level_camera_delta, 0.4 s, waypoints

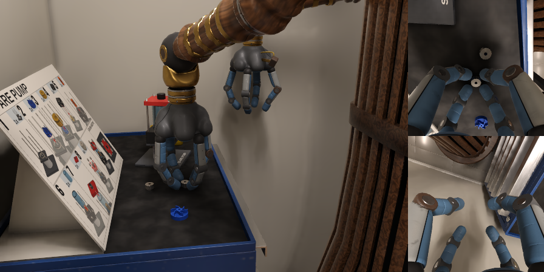R 141 279 1162, 0 100 0, -94 0 33, 66, tips 0 -43 179, 42 0 179, 0 42 179, -42 0 179. L -49 362 802, 0 100 0, 80 0 60, 27, tips 0 23 179, 24 0 179, 0 -24 179, -23 0 178. Base. Camera 382, -1 31 95, 100 2 0

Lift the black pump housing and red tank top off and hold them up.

R500500500500500500501i501500501m500501501r499500501 L500470502500499500503t500503500i502500500m500498500r497500501 B500500500
